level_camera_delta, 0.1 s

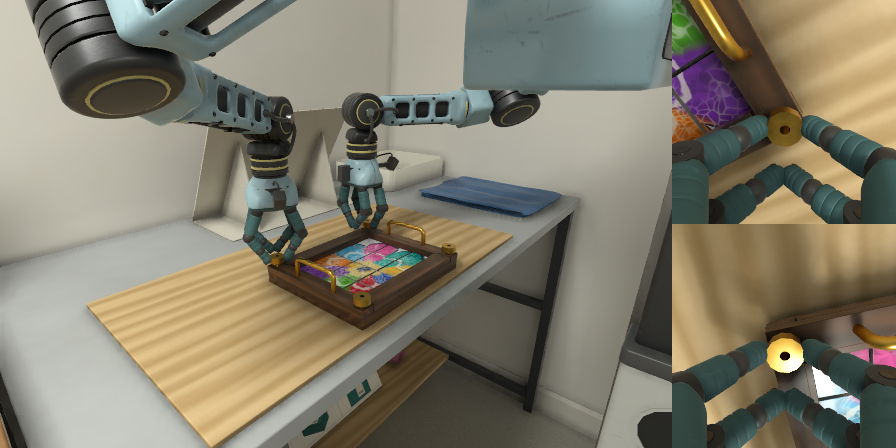R 49 275 773, 0 100 0, 56 0 -83, 19, tips 18 -17 130, 19 18 131, -19 6 127, -19 -5 127. L -107 274 626, 0 100 0, -96 0 -29, 18, tips 19 17 130, 19 -17 131, -19 -6 127, -19 6 127. Base. Camera 332, 0 34 94, 100 1 0

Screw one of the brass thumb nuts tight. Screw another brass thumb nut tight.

R496500510500572500485t500516493i500474488m500487494r500513493 L511500499500572500485t500484494i500524489m500513493r500487493 B500500500
